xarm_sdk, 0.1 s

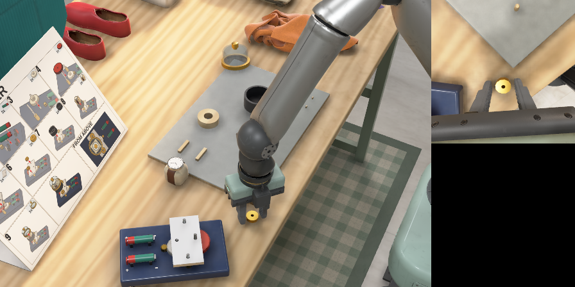R 420 210 16, -1 1 -100, -65 -76 -1, 37. Base. Camera 121 909 1027, 33 -60 -73, -87 -49 0
arm.set_servo_cartesian([420.3, 210.4, 15.9, -179.7, 0.9, -40.9])
arm.set_gripper_position(286)
base.move(0.0, 0.0, 0.0)

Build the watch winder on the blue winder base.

arm.set_servo_cartesian([420.4, 210.4, 16.0, -179.7, 0.9, -40.9])
arm.set_gripper_position(2)
